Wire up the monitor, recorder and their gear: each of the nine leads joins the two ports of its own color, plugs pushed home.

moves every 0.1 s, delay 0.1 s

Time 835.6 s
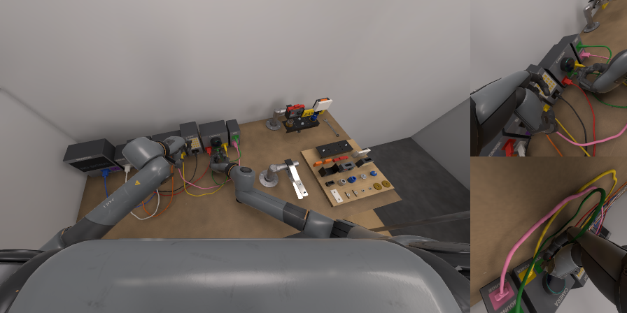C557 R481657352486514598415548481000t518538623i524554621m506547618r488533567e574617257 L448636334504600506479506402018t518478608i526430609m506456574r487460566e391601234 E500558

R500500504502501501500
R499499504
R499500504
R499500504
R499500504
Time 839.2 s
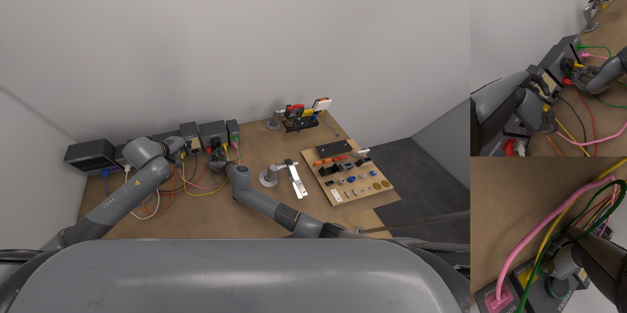C557 R478659356487512598414548483000t517537623i524552621m506546617r488533567e567619256 L448636335504600506479506402018t518478608i526430609m506456574r487460566e391601235 E500558

R499501511t505516494
R499500511t503516495
R499500512t500515495
R499500514t499516494
R499500515
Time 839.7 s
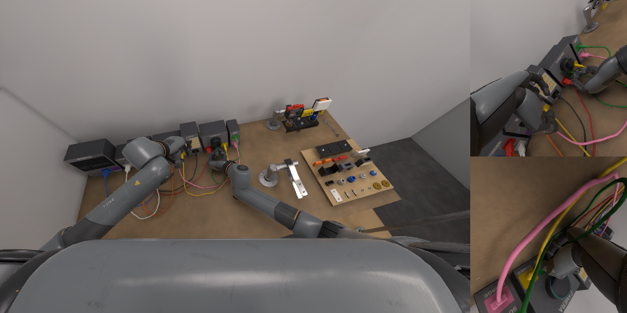C557 R478659358486512598414548482000t521537623i524551620m506545617r488533567e566619258 L448636335504600506479507402018t518478608i526430609m506456574r487460566e391601235 E500558

R498500515
Rt499516494m500502502
Rt497517494
Rt495517493
Rt493517493
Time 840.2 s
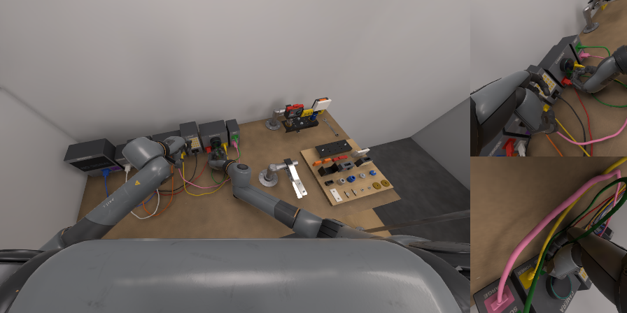C557 R477659358485512598414548481000t521537623i524551620m506545617r488533567e566619259 L448636335503600506479507402018t518478608i526430609m506456574r487460566e391601235 E500558

Rt492518492
R499499511t491518492m500501501
R500499507
R501499504
R501500501
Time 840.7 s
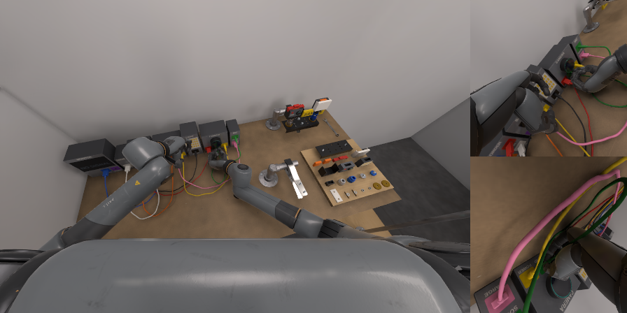C557 R478659357485512598414548482000t511537622i524552620m506547618r488533567e567619258 L448636335504600506479506402018t518478608i526430609m506456574r487460566e391601235 E500558

R501500500
hold
hold
Rt510501500i500501501m500499499
Rt509491502i501511502m500498498
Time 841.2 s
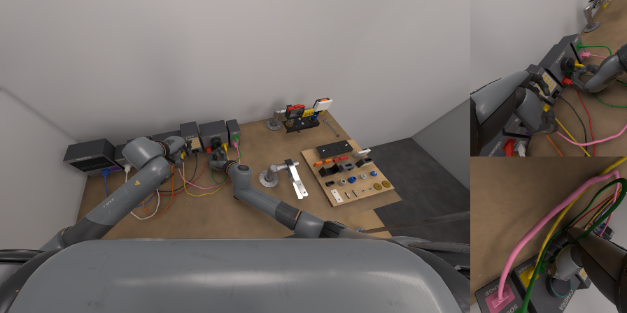C557 R479658357486511598414548482000t510538622i524552621m506548618r488533567e567619257 L448636335504600506479506402018t518478608i526430609m506456574r487460566e391601234 E500558

Ri501510502m500498497
Rt509488501i501508500m500498498
Rt503495501i501506501
Rt500499500i500505501
Rt497503500i500505502
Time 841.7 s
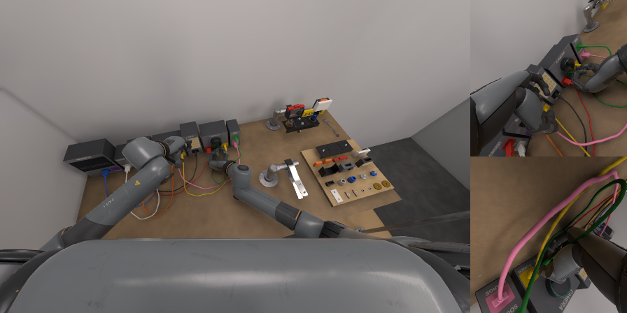C557 R479658357487512598414548483013t522526624i525563623m506546616r488533567e567619257 L448636335504600506479506402018t518478608i526430609m506456574r487460566e391601234 E500558

hold
Ri500501501
Ri500498500
Ri500495498
Ri500494497
Lt505490501i500504501m500504499r500503499
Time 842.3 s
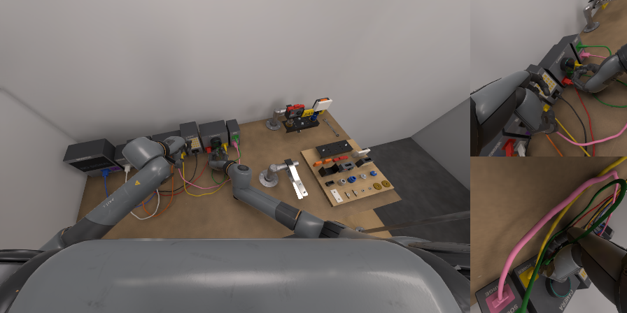C557 R479658357487512598414548482009t519529624i525562623m506546616r488533567e568619257 L448636335504600506479506402018t518478608i526430609m506456574r487460566e391601234 E500558

Ri500498498 Lt504489501m500499504
Ri500501500 Lt504489500m500499505r500503499
Ri501505502 Lt502490500i500504501m500499505r500503499
Ri501506503 Li500504501m500499504r500503500
Ri501506503 Lt501496502m500500503
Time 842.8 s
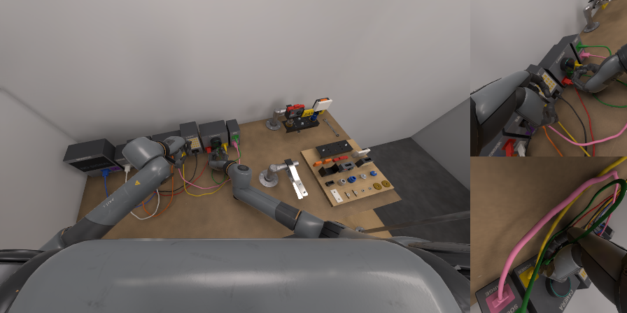C557 R479658357487512598414548483009t519529624i525562622m506546616r488533567e567619257 L448636335504600506479506402002t522464608i526435610m506457579r487464565e391601234 E500558

Ri501506503 Lt500500503i500504501m500500503r500502501
Lt500501504i500504501m500501503r500502502
Ri500501500 Lt499502504
Ri500497498 Lt499502504i499504501m500500503
Lt499502504i499504501m500500503
